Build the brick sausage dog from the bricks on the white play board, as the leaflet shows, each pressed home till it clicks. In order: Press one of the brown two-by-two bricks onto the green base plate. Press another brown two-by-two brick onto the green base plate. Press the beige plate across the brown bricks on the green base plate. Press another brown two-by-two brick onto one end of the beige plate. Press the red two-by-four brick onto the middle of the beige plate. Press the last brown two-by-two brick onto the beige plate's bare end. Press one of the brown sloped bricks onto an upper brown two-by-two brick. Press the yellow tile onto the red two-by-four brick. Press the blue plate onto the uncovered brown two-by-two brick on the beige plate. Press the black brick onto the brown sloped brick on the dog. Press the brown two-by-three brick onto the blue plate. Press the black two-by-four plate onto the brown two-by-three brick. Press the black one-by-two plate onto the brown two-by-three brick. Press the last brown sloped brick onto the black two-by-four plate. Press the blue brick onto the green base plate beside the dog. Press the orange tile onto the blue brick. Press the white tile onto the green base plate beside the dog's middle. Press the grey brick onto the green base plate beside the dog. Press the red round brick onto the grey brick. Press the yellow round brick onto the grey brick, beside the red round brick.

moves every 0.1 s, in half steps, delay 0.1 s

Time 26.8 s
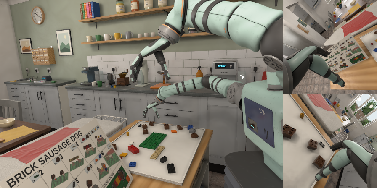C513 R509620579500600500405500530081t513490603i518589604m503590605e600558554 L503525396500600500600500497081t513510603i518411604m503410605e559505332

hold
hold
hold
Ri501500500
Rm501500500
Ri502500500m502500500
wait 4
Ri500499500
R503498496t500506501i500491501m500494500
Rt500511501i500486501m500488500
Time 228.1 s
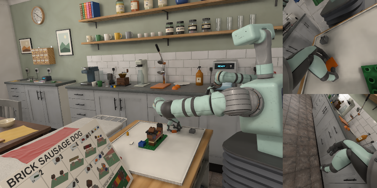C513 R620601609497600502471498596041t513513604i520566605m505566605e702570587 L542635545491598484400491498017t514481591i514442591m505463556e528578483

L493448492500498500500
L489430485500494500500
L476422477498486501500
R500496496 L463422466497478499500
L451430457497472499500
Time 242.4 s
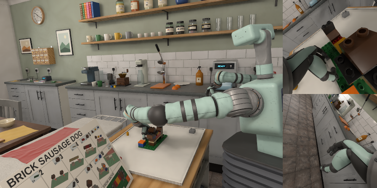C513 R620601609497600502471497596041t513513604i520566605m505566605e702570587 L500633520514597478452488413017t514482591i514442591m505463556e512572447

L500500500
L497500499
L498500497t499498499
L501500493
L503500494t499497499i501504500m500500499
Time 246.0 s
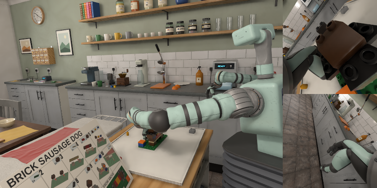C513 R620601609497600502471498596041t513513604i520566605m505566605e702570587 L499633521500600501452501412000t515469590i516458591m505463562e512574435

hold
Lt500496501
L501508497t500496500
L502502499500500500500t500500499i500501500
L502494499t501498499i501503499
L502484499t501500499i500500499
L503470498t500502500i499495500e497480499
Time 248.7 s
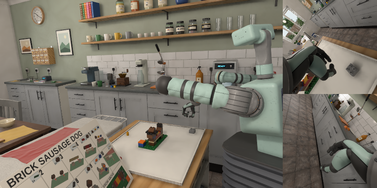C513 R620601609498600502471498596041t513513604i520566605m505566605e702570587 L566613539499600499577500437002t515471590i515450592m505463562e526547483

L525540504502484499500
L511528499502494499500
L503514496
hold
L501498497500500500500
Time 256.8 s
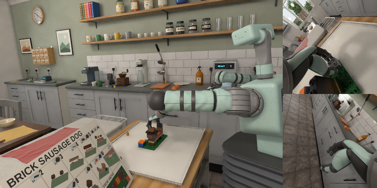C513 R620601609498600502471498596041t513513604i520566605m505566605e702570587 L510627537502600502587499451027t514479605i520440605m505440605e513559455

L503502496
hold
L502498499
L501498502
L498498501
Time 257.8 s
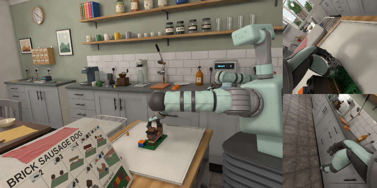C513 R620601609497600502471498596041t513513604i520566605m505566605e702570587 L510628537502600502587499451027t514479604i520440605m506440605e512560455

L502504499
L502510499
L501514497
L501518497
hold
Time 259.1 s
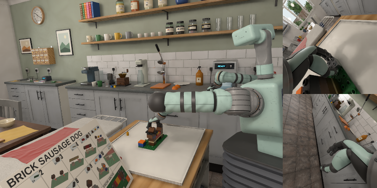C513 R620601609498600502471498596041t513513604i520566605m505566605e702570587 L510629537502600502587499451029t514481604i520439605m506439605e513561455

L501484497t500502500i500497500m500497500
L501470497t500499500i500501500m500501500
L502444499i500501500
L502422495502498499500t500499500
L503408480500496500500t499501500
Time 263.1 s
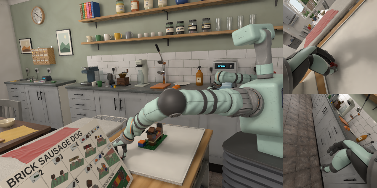C513 R620601609498600502471498596041t513513604i520566605m505566605e702570587 L465630467500600500592500462013t513474604i520451606m506448605e520547404

Lt499501500m500505500
Lt500497499i499502499m500501499
Lt501491497i498503498m499502498
Lt502486496i498504498m499503498
Lm499505498
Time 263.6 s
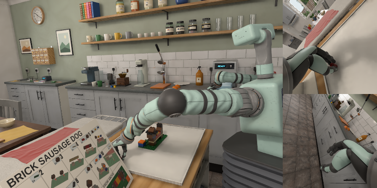C513 R620601609498600502471498596041t513513604i520566605m505566605e702570587 L465630467500600500592500462009t513473604i520454605m505450605e520547404

L503496501i499506498
hold
Lt501490497
Lm500506497
hold
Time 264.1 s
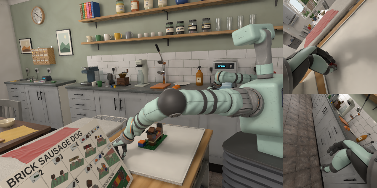C513 R620601609498600502471498596041t513513604i520566605m505566605e702570587 L465630467500600500592500462008t513472604i520454605m505450605e520547404

hold
L503486501
L501474506501502502500
L500466521501514502500
L502464536500526500500
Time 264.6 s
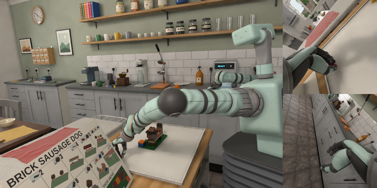C513 R620601609498600502471498596041t513513604i520566605m505566605e702570587 L464626469499600501591501458007t513472604i520454605m505450605e520546404

L511470553500534500500
L522476568500538500500
L534482573500536500500
L543486577500534500500t500489497
L547488577500530500500
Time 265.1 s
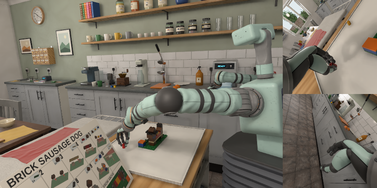C513 R620601609498600502471498596041t513513604i520566605m505566605e702570587 L470621485500600500574501433007t513472604i520454605m505450605e518547408

L550488577502528499500
L553492576502526499500
L556494576500524500500
L558492575500524500500e485508552
L558492575500522500500e487508555
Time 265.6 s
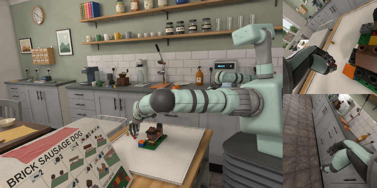C513 R620601609498600502471498596041t513513604i520566605m505566605e702570587 L485619509500600500552500415007t513472604i520454605m505450605e513550422

L561494576502520499500e489506559
L562496575502520499500e491508562
L563498572500520500500
L563498572501518502500
L558498566501516502500
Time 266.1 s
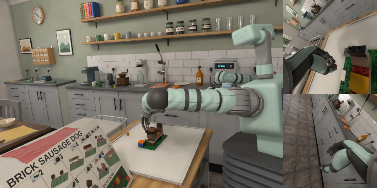C513 R620601609498600502471498596041t513513604i520566605m505566605e702570587 L502619530500600500536500407007t513472604i520454605m505450605e511552438

L549500555502514499500
L535502538502510499500
L522502520
L511500508t499489496
hold
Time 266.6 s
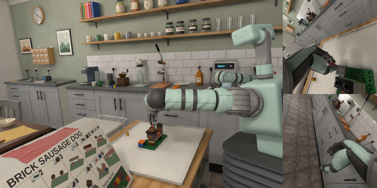C513 R620601609498600502471498596041t513513604i520566605m505566605e702570587 L510620540500600500529500404007t513472604i520454605m505450605e511554447

hold
hold
hold
hold
hold
L500496496
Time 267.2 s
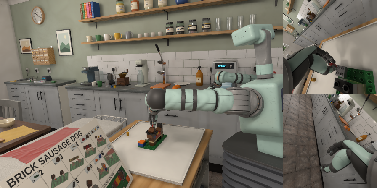C513 R620601609498600502471498596041t513513604i520566605m505566605e702570587 L510620540500600501529501404007t512471604i520455605m505449605e511555447

hold
hold
hold
L503502498501502497500
L504506495503502496500
L503508496503500498500
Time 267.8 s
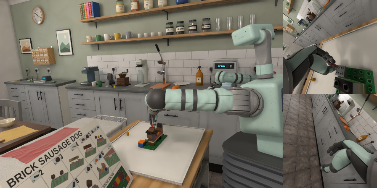C513 R620601609498600502471498596041t513513604i520566605m505566605e702570587 L510621540501600501528501404007t512471604i520455605m505449605e511555446

L501508497
L501508497
L502506499
hold
L500500500
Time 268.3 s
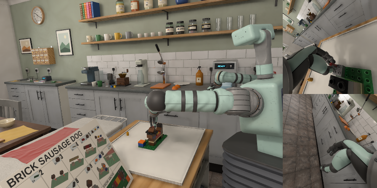C513 R620601609498600502471498596041t513513604i520566605m505566605e702570587 L510623540502600502528502404007t512471604i520455605m505449605e511557446

L499500498
L500500496
L502498495
L504498495t501490497
hold
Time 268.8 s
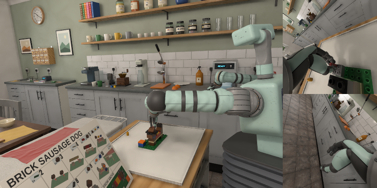C513 R620601609498600502471498596041t513513604i520566605m505566605e702570587 L510624540502600502528502404007t512471604i520455605m505449605e511557446

L503498501
hold
L499500498
L498504497
L501506497
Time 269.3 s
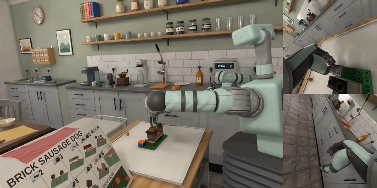C513 R620601609497600502471498596041t513513604i520566605m505566605e702570587 L510624540502600502528502404007t512471604i520455605m505449605e511557446

L502508499
L499510498
hold
L501508497499500498500
hold
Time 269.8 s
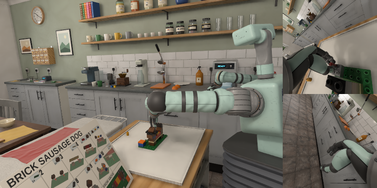C513 R620601609497600502471497596041t513513604i520566605m505566605e702570587 L510625540502600503528502404007t512472604i520455605m505450604e511558446

hold
L501502497t501492498i499502499m500505499
L502496499t500497500i500501500m500502500
L502496499500502500500t500501500i500499500m500499500
L501496497t500501500i500499500
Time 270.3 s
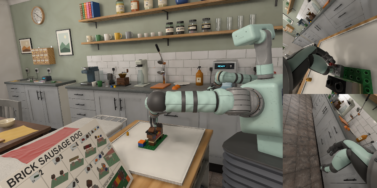C513 R620601609498600502471498596041t513513604i520566605m505566605e702570587 L510624540502600502528501404008t512473605i520455605m505449605e511557446

L501486497500500500500t500501500i500498500m500498500
L499474498t500499500i500501500m500501500
L478462498500502500500t500502500i500498500m500498500
L452458499498506501500t500508500i500488500m500492500
L423470502499508503500t500509500i500485500m500490500
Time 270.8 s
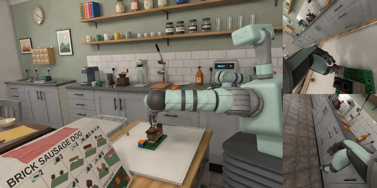C513 R620601609497600502471498596041t513513604i520566605m505566605e702570587 L507619540502600502526501404011t512474605i520453605m505447605e511554445

L403486503499510503500m501493500
L392498503498510501500
L392504503499512503500
L405510502500510504500t501501500
L421512503499508503500
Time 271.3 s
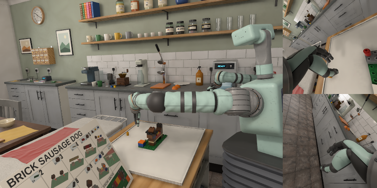C513 R620601609498600502471498596041t513513604i520566605m505566605e702570587 L480617541501600500516500401031t512482605i520439605m506439605e512562454

L447512500499506503500
L471512498
L487506498
L499500498
hold
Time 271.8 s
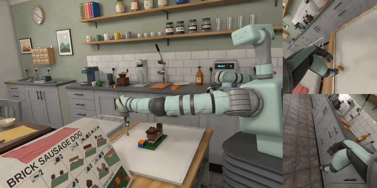C513 R620601609498600502471498596041t513513604i520566605m505566605e702570587 L469620541501600500513500401031t513483605i520439605m506439605e515567462

hold
hold
hold
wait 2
L504508495
L504518495
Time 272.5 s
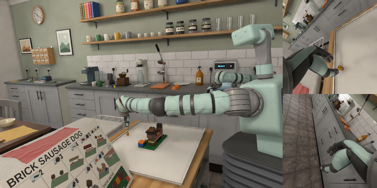C513 R620601609498600502471498596041t513513604i520566605m505566605e702570587 L469621541500600500513500401031t513483605i520439605m506439605e515567461

L504524495
L503526498t500497500i500502500m500502500
L502526499501500502500t500495500i500504500m500505500
L503522496t500495500i500504500
L503514496t500495500i500504500m500505500
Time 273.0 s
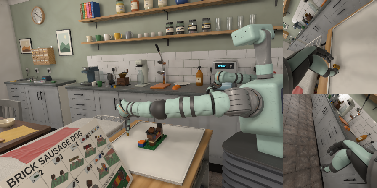C513 R620601609498600502471498596041t513513604i520566605m505566605e702570587 L469629541500600500513500401025t513480605i520442605m506442605e516572462

L503506498t500496500i500504500m500505500
L503502498t500496500i500504500m500505500
Lt500496500i500504500m500505500
Lt500496500i500504500m500505500
Lt500495500i500504500m500505500
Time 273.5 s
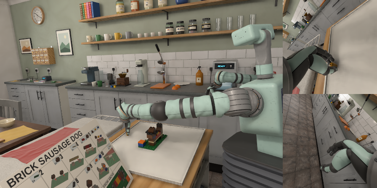C513 R620601609498600502471498596041t513513604i520566605m505566605e702570587 L469631541500600500513500401013t513474605i520447605m506449605e516573462

Lt499500500i500505500m500499500
Li500505500m500499499
Li500505500
Lt500497499i500501500m500501500
Lt501492498i499501499m500503499
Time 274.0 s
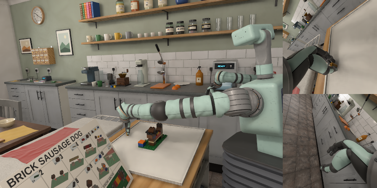C513 R620601609498600502471498596041t513513604i520566605m505566605e702570587 L469631541500600500513500401011t512475605i520453606m506448605e516573462

Lt501491498m500504499
Li499502499
Lt501492498i499504499m499504499
Lt501491497m499505498
hold
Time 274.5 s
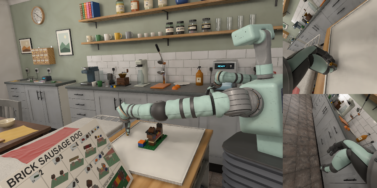C513 R620601609498600502471498596041t513513604i520566605m505566605e702570587 L469631541500600500513500401009t513472605i520452605m505449605e516573462

hold
L503484498i499504498m500505498
L507470496500504500500
L518454495500514500500e495474491
L529444491500524500500
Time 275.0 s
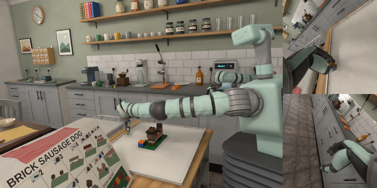C513 R620601609498600502471498596041t513513604i520566605m505566605e702570587 L470627541500600500510500401008t513471604i519453605m505449605e515569460

L544448489500540500500
L555458488500552500500t500490497i500505498m500506497
L560468485499556498500t500489497m500507497
L563476486499558498500i499505498
L563484486499560498500
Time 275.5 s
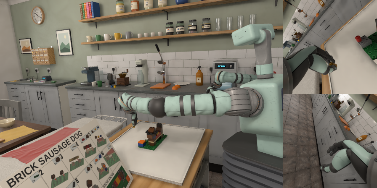C513 R620601609498600502471498596041t513513604i520566605m505566605e702570587 L482616539499600500474500404008t513471604i520453605m505449605e513566456

L565488485499560498500
L565494485499560498500i499504499e504502516
L563498486499560498500e505502522
L563502486499560498500
L563506486499558498500e509522525
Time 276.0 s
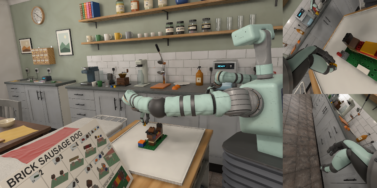C513 R620601609498600502471498596041t513513604i520566605m505566605e702570587 L500614535499600500423499437007t513471604i520454605m505449605e514567458

L557514487499552498500
L549520489499544498500
L532520491499530498500t500490497i499503499
L517518493499516498500t500492498i500502500m500506498
L507510496
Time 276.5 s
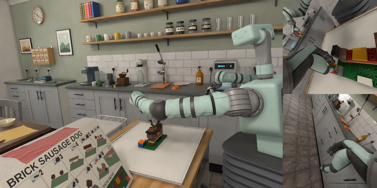C513 R620601609498600502471498596041t513513604i520566605m505566605e702570587 L512619533500600500404500471008t513471604i520454605m505449605e515572462

Li500502499
Lm499506497
hold
hold
L499502498498500501500
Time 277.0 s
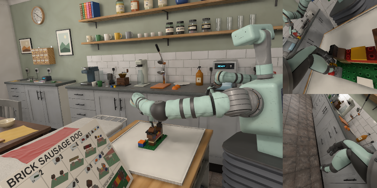C513 R620601609498600502471498596041t513513604i520566605m505566605e702570587 L512620533500600500404500472008t513472605i520454605m505449605e516572462

L498506501
L498508501
L498510501
L500508500
L500504500
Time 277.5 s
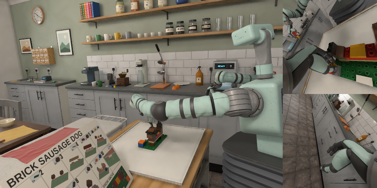C513 R620601609498600502471498596041t513513604i520566605m505566605e702570587 L511623533500600499404500472008t513472605i520454605m505449605e516574464

L500502500
L500502500t499491497i499503499
Lt499490496m500507497
L498502497t499489496i499504499
L500502496
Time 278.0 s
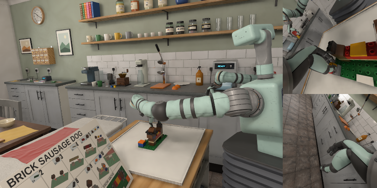C513 R620601609497600502471498596041t513513604i520566605m505566605e702570587 L511623534500600499404500472007t513471604i520453605m505449605e517574465

L502500495
L503500496m500508497
hold
hold
L499502498
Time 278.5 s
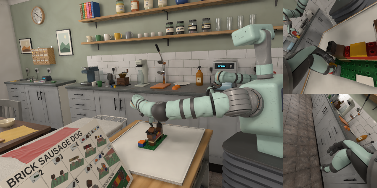C513 R620601609498600502471498596041t513513604i520566605m505566605e702570587 L512624534500600499404500472007t513471604i520454605m506449605e517574464

L499506498
L500510496
L500512496498500501500
L498514497
L498514497
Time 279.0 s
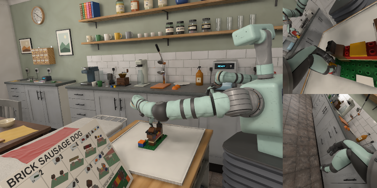C513 R620601609497600502471498596041t513513604i520566605m505566605e702570587 L512624534500600499404499472007t513471604i520454605m506449605e517574464

hold
hold
L501500497
L501490497
L501484497501500502500
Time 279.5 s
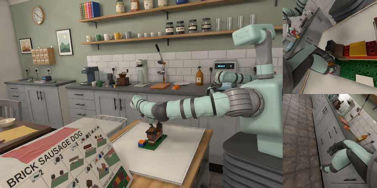C513 R620601609498600502471498596041t513513604i520566605m505566605e702570587 L512624534499600498404499472007t513471604i520455605m506448605e517574465

L503482496t500492498i499501499m499509496
Lt500494498m499508496
hold
Lm500507497
Lt500492498i500501500
